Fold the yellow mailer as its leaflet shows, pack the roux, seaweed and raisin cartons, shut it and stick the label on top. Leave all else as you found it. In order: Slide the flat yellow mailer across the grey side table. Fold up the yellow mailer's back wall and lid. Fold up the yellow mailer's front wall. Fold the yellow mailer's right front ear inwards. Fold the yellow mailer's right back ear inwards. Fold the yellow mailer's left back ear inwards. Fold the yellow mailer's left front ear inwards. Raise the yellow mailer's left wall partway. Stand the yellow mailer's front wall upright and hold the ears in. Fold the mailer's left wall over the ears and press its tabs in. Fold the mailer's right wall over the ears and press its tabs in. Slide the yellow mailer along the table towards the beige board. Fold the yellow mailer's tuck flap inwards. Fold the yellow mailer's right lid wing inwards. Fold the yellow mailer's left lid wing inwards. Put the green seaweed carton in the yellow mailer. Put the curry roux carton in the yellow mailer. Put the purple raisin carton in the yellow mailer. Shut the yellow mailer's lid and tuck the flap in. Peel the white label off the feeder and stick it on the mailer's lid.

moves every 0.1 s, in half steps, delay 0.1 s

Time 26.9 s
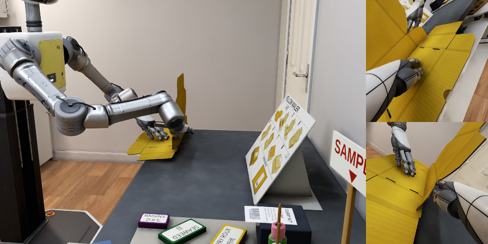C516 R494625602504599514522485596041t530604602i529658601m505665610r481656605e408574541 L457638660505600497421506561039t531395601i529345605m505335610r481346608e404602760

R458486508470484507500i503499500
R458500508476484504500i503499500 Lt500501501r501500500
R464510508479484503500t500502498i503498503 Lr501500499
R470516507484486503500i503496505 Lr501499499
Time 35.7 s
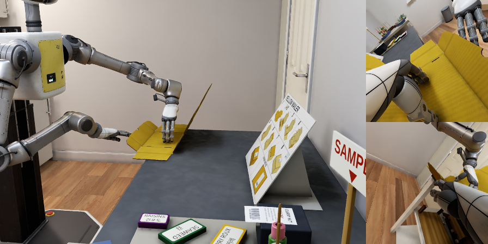C516 R424639629517597520561474574038t531605601i529655605m505665610r483654608e330620554 L482629652501600500509500600078t511494635i524401636m506399635r489393631e438568748

R522456477491488509500 Lt499506499m500496500
R526458475491488509500r497504495 Li501495500
R530462475490488507500r496504495 Lt499506500
R535466475490488507500e577468471 Lt499506500i500498500
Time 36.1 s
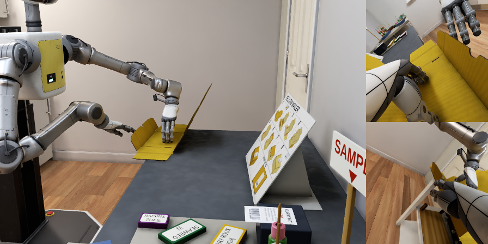C516 R428630624509599513555484582038t531605601i529655605m505665610r482655606e347614544 L482629652501600500509500600081t511496634i525397636m506399635r489393631e438568748

R538470476488490508500
R539474475488490508500r495503496 Lt499506499
R542480476488490508500
R545488477487492506500r493502497
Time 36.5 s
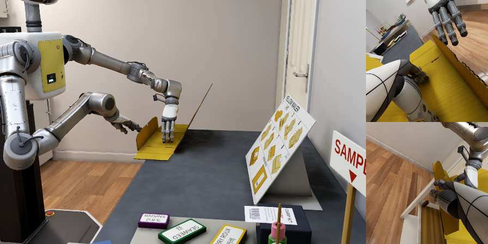C516 R437625618502600503546497589038t531605601i529655605m505665610r483657604e367604537 L482629652501600500509500600086t510499635i525395636m506398634r489393631e438568748

R542496481487496506500r493502498 Lt499504499
R537504485487498506500r492502498 Lm500497501
R531510490490502507500 Li500499500
R525516493492504506500
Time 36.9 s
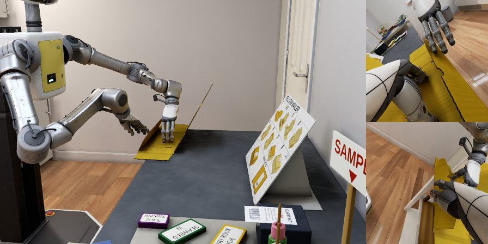C516 R444625615497600494542507590038t531605601i529655605m505665610r481660601e377599537 L482629652501600499509500600088t510500634i525395636m506397634r489393631e438568748

R515516495493502503500r494499500
R507508497496502502500r495498502
Rr496497503
Rr496497504
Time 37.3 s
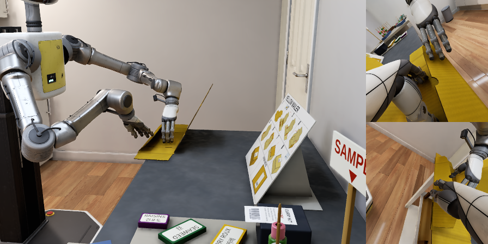C516 R446627614497600492542509590038t531605601i529655605m505665610r479661599e379599538 L482629652501600499509501600088t510500634i525394636m506397634r489393631e438568748

Rr496496505
Rr497494507
Rr497493508
Rr497492509
Rr498493508
Rr498492509
Rr498491509
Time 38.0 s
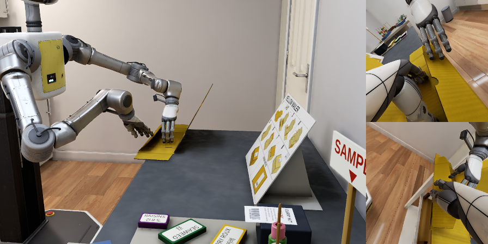C516 R446627614497600492542508590038t531605601i529655605m505665610r480659602e379599538 L482629652501600499509501600088t510500634i525394636m506397634r489393631e438568748

R499504498r498491510
hold
Rr498492509
hold
Rr498492509
hold
R491498500501504502500
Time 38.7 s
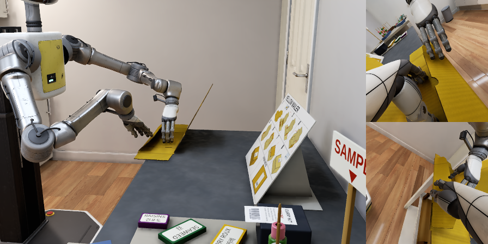C516 R446627615497600492542508590038t531605601i529655605m505665610r481657605e378599538 L482629652501600499509501600088t510500634i525394636m506397634r489393631e438568748

R473484503506504499500r497494506
R457482511511506495500r497496504
R447494518516510493500r498497502
R445508525518514492500r498499500e416544514
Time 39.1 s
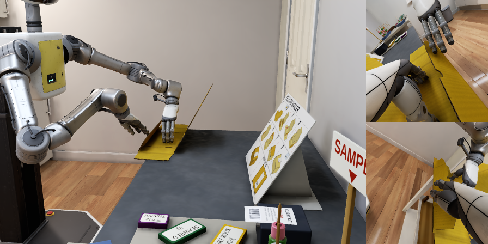C516 R440624616501600499545500589038t531605601i529655605m505665610r480651612e369603536 L482629652501600499509501600089t510501634i525394636m506397634r489393631e438568749

R447520528518516492500r499501499e409550526
R448522521516514491500r500504496
R449516503512510492500r502506494
R458508484509504496500
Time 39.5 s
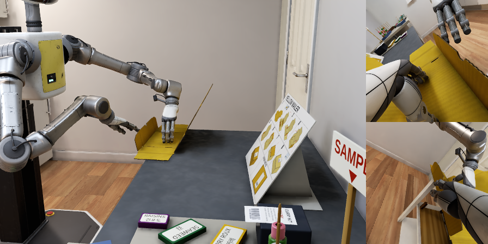C516 R430627621507599511553487584038t531605601i529655605m505665610r479652611e354610540 L482629652501600499509501600089t510501634i525394636m506397634r489393631e438568749

R471498474
R476492471502500499500
R480488472502498499500e481462454
R484488474500498500500e524394393
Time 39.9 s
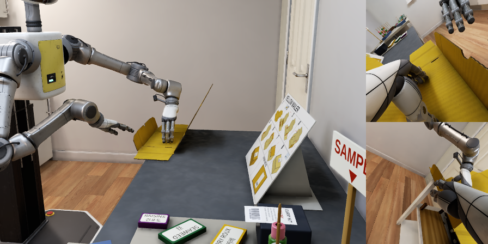C516 R423627617510598515554482582038t531605601i529655605m505665610r481656606e341608536 L482629652501600499509501600090t510502634i525394636m506397634r489393631e438568749

R493490485497502499500e581328360
R488494479498506501500e601284370
R482494471502506504500e568322417
R481492473502506504500e527392459
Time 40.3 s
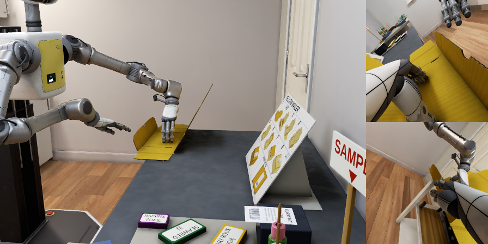C516 R420625611511598513555482581038t531605601i529655605m505665610r481656606e356569508 L482629652501600499509501600090t510502634i525394636m506397634r489393631e438568749

R485492481501506502500e517430479
R490492483499506503500e517438484
R487490477497514503500e526422486
R481484469496526506500e540392486
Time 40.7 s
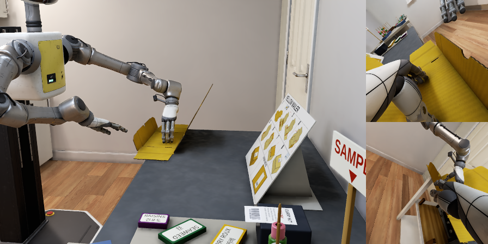C516 R417624606510599513560483578038t531605601i529655605m505665610r481656606e360553504 L482629652501600499509501600090t510502634i525394636m506397634r489393631e438568749

R482482466501530508500e526402490
R491484471509530511500e495444494
R502488481517526514500e480476494 L496502506503492501500
R512492488524520513500e478490495 L493484510503480501500
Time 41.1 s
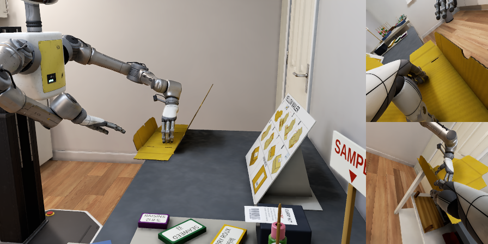C516 R414621600508599513575485565038t531605601i529655605m505665610r481656606e361540502 L482629652501600499509501600090t510502634i525394636m506397634r489393631e438568749

R518496492526518514500e476504496 L493476510501470502500
R517494494529518515500e477510497 L495478509500464500500t500501500m500499500
R515494495528518514500 L494490507500466500500
R509498496517512508500 L495498504500480500500
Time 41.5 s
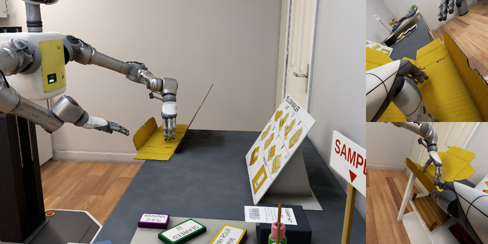C516 R418619599499594534586483548038t531605601i529655605m505665610r481656606e354541501 L481626654500600500485500599093t510503634i525394636m506394635r489393631e435569755

hold
hold
R499498503
hold
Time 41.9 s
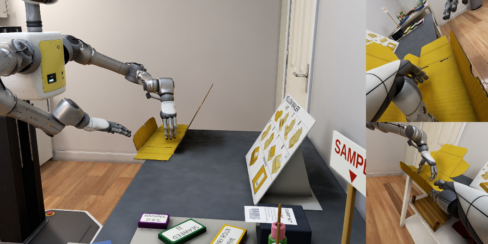C516 R419619598499592539588483544038t531605601i529655605m505665610r481656606e353541501 L481626654500600500480500598094t510504634i525394636m506394635r489393631e434569755

hold
R497500503497498499500 L498498501500504500500
R495500504494496496500 L498496501500506500500
R503498501504502500500 L497496503500494500500
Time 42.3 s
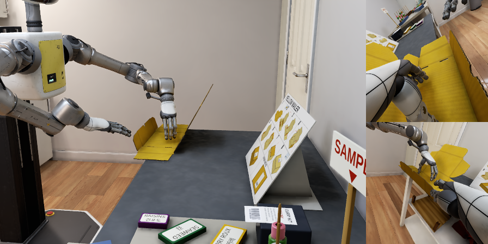C516 R418619598499593538588483545038t531605601i529655605m505665610r481656606e354541501 L481626654500600500482500598094t510504634i525394636m506394635r489393631e435569755

R510496498519512509500 L496498506500478500500
R515496495528516514500 L494498507499466498500
R517496494529518515500 L496496506499464498500
R517496494529518515500 L496498506500464500500
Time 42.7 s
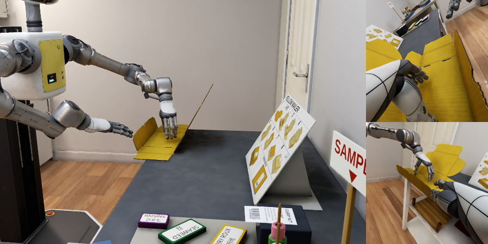C516 R421618598496586551592483535038t531605601i529655605m505665610r481656606e349546501 L481625655500600500464500593094t510504634i525394636m506394635r489393631e431573757

R517498494529520515500 L496498506500464500500
R517498494528520514500 L497498508500464500500
R517498494530518513500 L497500508500464500500
R518498496530518513500 L496500506499466498500
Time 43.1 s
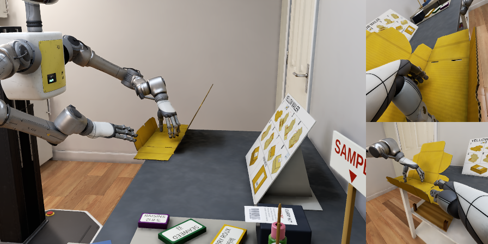C516 R425617597495573569598488519038t531605601i529655605m505665610r481656606e343554502 L481625656500600500440500580094t510504634i525394636m506394635r489393631e427580756

R516498497528520514500 L496498506499466498500
R516496497529520515500 L496498506500464500500
R515498495528518514500 L496498506500464500500
R508498499519512509500 L497500508502464499500
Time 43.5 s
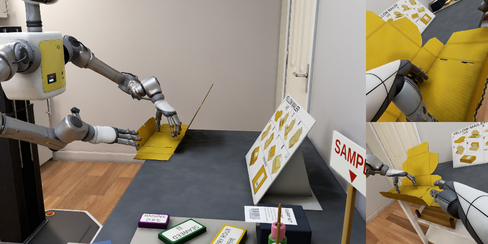C516 R429616597499555584600497503038t531605601i529655605m505665610r481656606e338563504 L480625657500600499421500561094t510504634i525394636m506394635r489393631e424587754

L496498506502466499500
R499498503 L494498507500466500500
L496498506500464500500
L496498506502464499500e499516474
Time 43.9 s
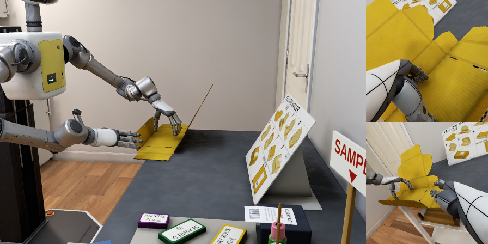C516 R430616596501550587600500499038t531605601i529655605m505665610r481656606e337565505 L479625658500600499409500541094t510504634i525394636m506394635r489393631e422591750

L496498506502466499500
L498498505500478500500
L499498503500492500500
hold
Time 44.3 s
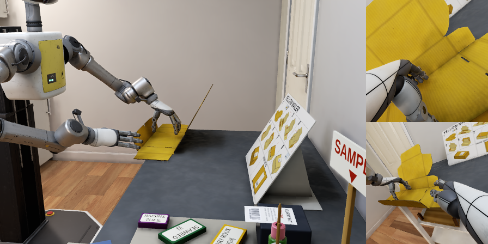C516 R430616596501550587600500499038t531605601i529655605m505665610r481656606e337565505 L479625659500600499402500518094t510504634i525394636m506394635r489393631e422595745

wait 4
R499498503
hold
hold
hold
Rt498493507i499497504m500499501
Rt492467526i498487513m500489510r501496504
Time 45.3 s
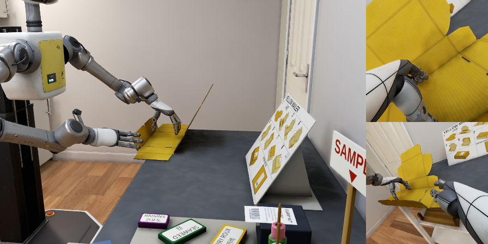C516 R430616597501550587600500499038t531605601i529654605m505665610r481656606e337565505 L479625659500600500402500519094t510504634i525394636m506394635r489393631e422594745

Rt485430536i497471524m501474519r504484514
Rt482406527i497469522m501460521r506472520
Rt486419510i497472517m501465515r506472517
Ri499483508m501476507r504473512
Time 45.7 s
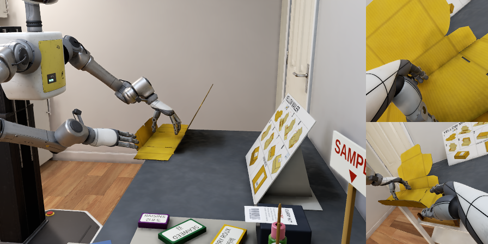C516 R430616597501550587600500499075t517543636i526629627m506640629r485641619e337565505 L479625659500600500402500519094t510504634i525394636m506394635r489393631e422594745

Rt496475495m500487502
hold
Rt500497499i500496501m500495500r500496501 L497500503
R500502504502502499500t500502500m500498500r500496500 L500508515500498500500
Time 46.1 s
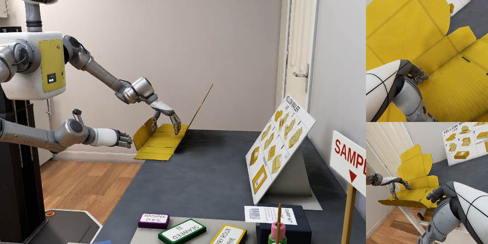C516 R430616597501550587600500499103t509492634i525613635m506614635r488614631e337565505 L479625659500600500402500519094t510504634i525394636m506394635r489393631e422594745

R501504506504504500500t500511503i499493502m500496501r500494500 L502520530500496500500
R501506508506504499500t500502500i500498500m500498500r500498500 L503526527
R501506508506504499500t500502500i500497500m500495500r500497500 L501524517
R501506508506504499500t500500499i500498499r500496500 L499516507
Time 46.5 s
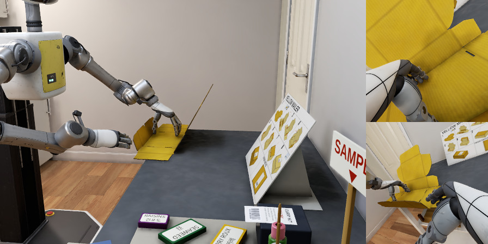C516 R431617598503547588600500497095t510497635i525606636m506610636r488609631e335570507 L480629664500600500401500517094t510504634i525394636m506394635r489393631e419596748

R501506506506504499500t500502500i500497500m500495500r500495500 L497510503
R501506508506504499500t500503500i500496500m500495500r500495500
R503506507506504499500t501503500i500496500m500495500r500496500 Lm500500501
R503506507506504499500m500495500r500495500
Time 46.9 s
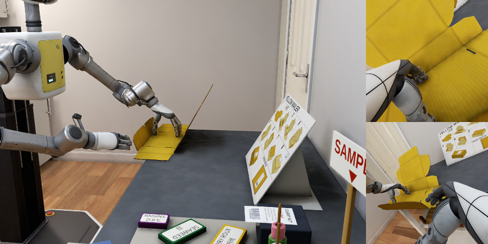C516 R431618599506542590600499494088t510499634i525602636m506604635r489603631e333576510 L480629664501600500401501517094t510504634i525394636m507394634r489393631e419596748

R501506508506504499500t500502500i500497500m500495500r500496500
R501506508506504499500t500503500i500496500m500495500r500495500
R501506508506504499500t501504500m500495500r500496500 Lm499500502
R503506507506504499500t500503500i500496500m500495500r500495500
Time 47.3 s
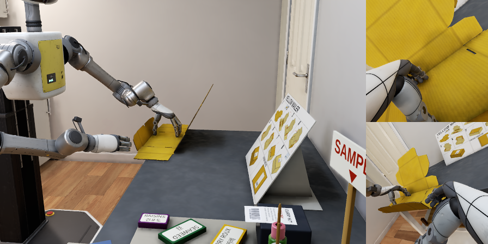C516 R432620600508538592600499491079t511502634i525598636m506598635r489598631e331581513 L480629664501600500401501517094t510504634i525394636m507394635r489393631e419596748

R503506507506504499500t501503500i500496500m500495500r500496500
R501506508506504499500t500503500m500495500r500495500
R501506508506504499500t501503500i500496500m500496500r500496500
R503504507506504499500t501506500i500496500m500495500r500495500
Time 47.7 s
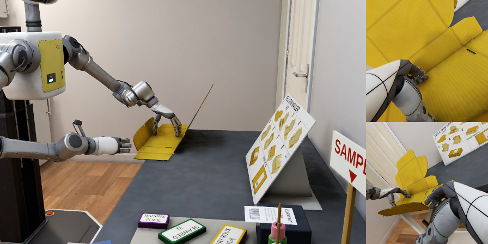C516 R433621602511533594599500488070t511506634i525593636m506591635r489592631e329586516 L480629664502600500401502517094t510504634i525394636m507394635r489393631e418596748

R503506507506504499500t501508500i500496500m500496500r500496500
R502506510506504499500t501509500i500496500m500495500r500495500
R501506513506504499500t501503500i500496500m500496500r500496500
R504504523504504500500t501503500i500495500m500496500r500496500
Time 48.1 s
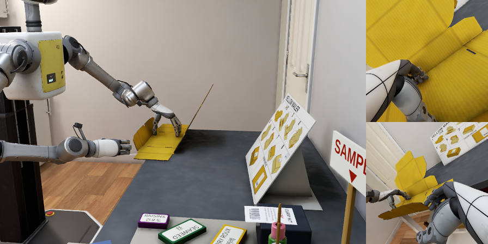C516 R434622603514528595599500485056t513515634i525588636m506586635r489587631e327591520 L480629664502600500401502517094t510504634i525394636m507394635r489393631e418596748

R508502536502504499500t501504500i500495500m500497500r500496500
R510500555502502499500i500495500m500497500
R510500566t500501500i500499500m500499500
R507498549t501511498i500493499m500496499
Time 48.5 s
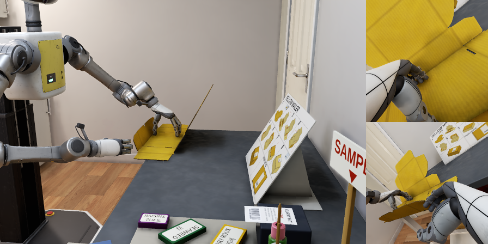C516 R436623612516526595599500483047t513518634i525583636m506582635r489582631e329600527 L480629664502600500401502517094t510504634i525394636m507394635r489393631e418596748

R503498521t500501500i500499500m501500500 Lm499499501
hold
Rt499496500
Rt500499500
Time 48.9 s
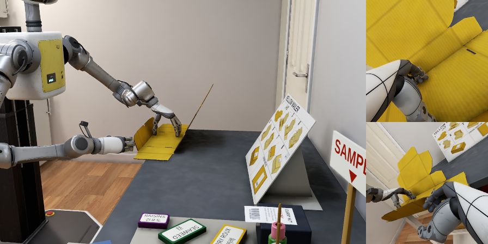C516 R436623616516526595599500483043t514521634i525580636m507581635r489582631e330601528 L480629664502600500401502517094t510504634i525394636m506394635r489393631e418596748

hold
hold
R501500502
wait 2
R521492497
R541486494 Lt500500501
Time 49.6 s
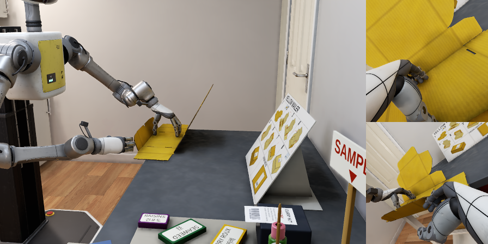C516 R438622616516526595599500483045t514520634i525581636m507581635r489582631e331601528 L480629664502600500401502517094t510504634i525394636m506394636r489393631e418596748

R548486496
R548490500m499500500 Lm500499500
R547494507m499501500
R544496515 Lt500501499
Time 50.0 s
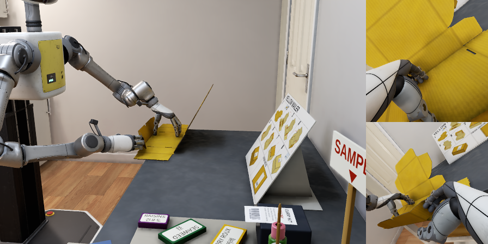C516 R448621616516526595599500484044t514520634i525581636m506581635r489582631e339600527 L480629664502600500401502517093t510504635i525394636m506394635r489393631e419596748

R535496528m500501500
R525494541
R515492548
R509492549t500501500i501500500m500498500r500499500
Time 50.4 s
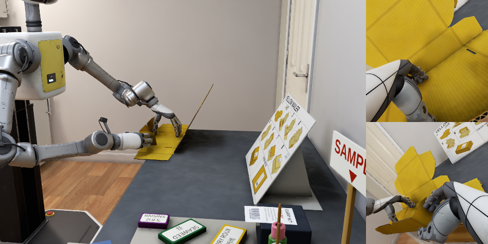C516 R455620622516526595599500484044t514520634i524580636m506582635r489582631e348603530 L480629664502600500401502517094t510504634i525394636m507394635r489393631e419596748

R503496545t500504500i500497500m500499500
R500498538t501511498i500493499m500497499r500496500e514516520
R500500529t502524494i499486497m500493498
R501502522t502527492i499485496m500491498r500493500 Lm499498502
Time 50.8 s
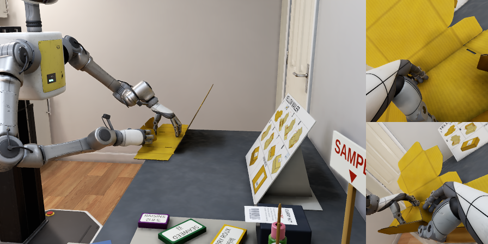C516 R455619631516526595599500483029t515530632i525574635m506578634r489579631e352608536 L480629664502600500401502517094t510504634i525394636m507394635r489393631e419596748

R503500516t501517495i499490497m500495499
R503500516t499511498i499490498m500495500r500493500
R502500514t498506499i499491498m500495499r500495500
R501500513t498508498i499491498m500494499r500495500 Lm500499501
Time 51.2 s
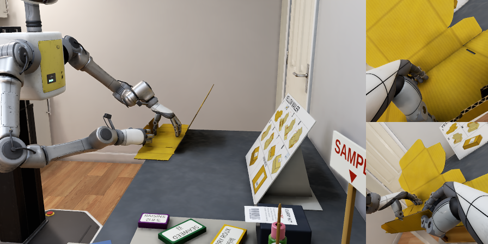C516 R456620634516526595599500483006t518544630i524563632m506570633r489571631e353610539 L480629664502600500401502517095t510504634i525394636m506392636r489393631e418596748

R502500510t498511496i500491497m500494499r500495500
Rt498513495i500490497m500495499r500496500 Lt500499500m500501500
Rt498515494i499490497m500496499r500497500 Lm501502500
Rt498516494i498488497m500496500r500497500 Lm501503500
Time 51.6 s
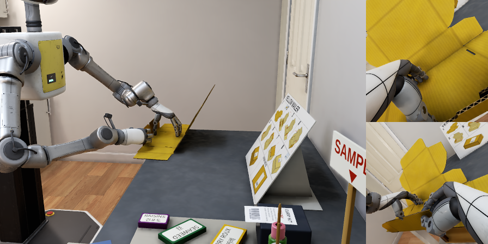C516 R456620635516526595599500483002t518544630i524562633m506564632r489566631e353610539 L480629664502600500401502517096t510505634i525394636m505391635r489393631e419596749

Rt498518493i498487496 Lm501504501
R502502504t498520492i499485495m500495499r500497500
Rt499522491i499484494m500494498r500497500 Lm502505501
Rt499523489i498483493m500493497r500497500 Lm502506501
Rt499525488i497482493m500492497r500497500 Lm502507501
R501502502t499527487i497481492r500494498
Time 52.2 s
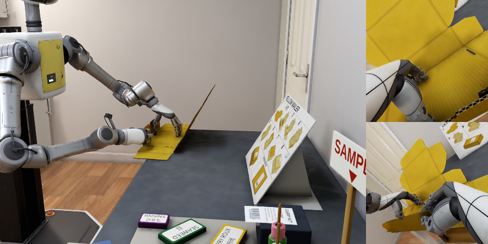C516 R457620635516526595599500483001t518544631i524561634m507562633r489562632e353610539 L480629664502600500401502516096t510505633i525394636m506391635r489393631e419596748

R501504502t499528487m499492497 Lm502508501
Rt499530485i497480491m499491496r500494498 Lt500498501
R501504502t499531484 Lm502508502
Rt499532483m500491496 Lm501508502
Rt499533482m500491495r500494498
Rt499533482 Lm501508501
Rt499533482i494480491
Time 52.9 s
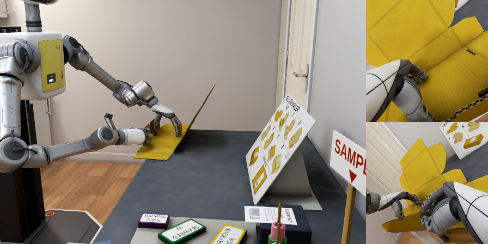C516 R457620635516526595599500483001t518544632i527560634m507561633r489561631e353610539 L480629664502600500401502516095t510504634i525394636m507392636r489393631e419596748

Rt499533482
Rt499533482i493481491 Lt500498500m501509501
Rt499534482i490484492m499492496
Rt499535481
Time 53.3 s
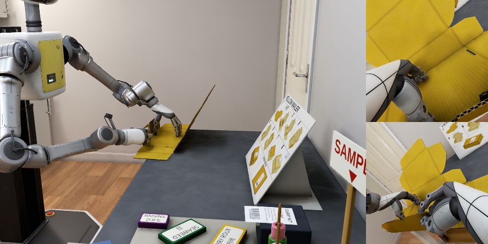C516 R457620635516526595599500483000t517542632i531558634m507560633r489560632e353610539 L480629664502600500401502517094t510504634i525394636m507393635r489393631e419596748

Rt499534482i493481491r500494497
Rt499533482i496479490
Rt498533483
R498498501500500500500t498533483 Lm500508501
